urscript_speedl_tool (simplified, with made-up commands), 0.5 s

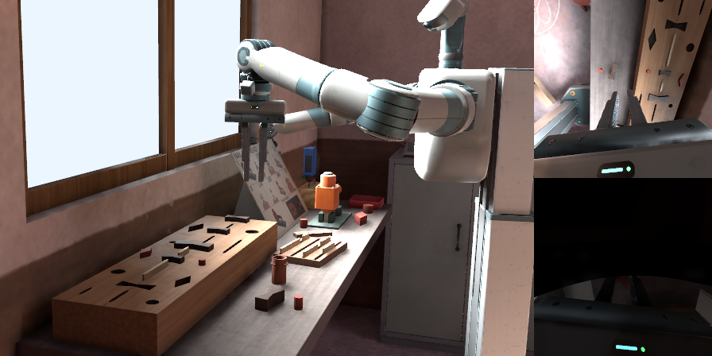R 12 490 2484, 0 100 0, 48 0 87, 28. L -24 241 1439, 0 100 0, -100 0 4, 21. Base. Camera 528, 0 17 99, 100 -2 0

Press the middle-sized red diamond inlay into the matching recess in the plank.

right: speedl(in_tool([0.000, 0.001, -0.191, 0.00, 0.00, 0.00]), a=5)
right: rq_move(255)
left: speedl(in_tool([0.000, 0.000, 0.000, 0.00, 0.00, 0.00]), a=5)
left: rq_move(214)
set_base([0.000, 0.000, 0.000])
